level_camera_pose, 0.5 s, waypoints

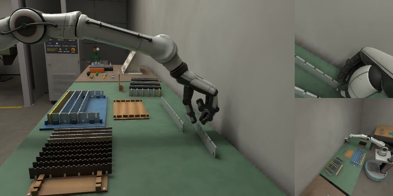R 199 287 775, 5 100 1, 100 -5 6, 12, tips 21 50 177, 34 83 178, 9 83 178, -14 57 94, -31 55 85. Base. Camera 344, 1 26 96, 100 -2 0
R550572444505600501600495506012t500500500i500500500m500500500r500500500l500500500 B500500500

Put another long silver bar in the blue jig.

R550577444505600501600495506011t500502500i500499500m500499500r500500499
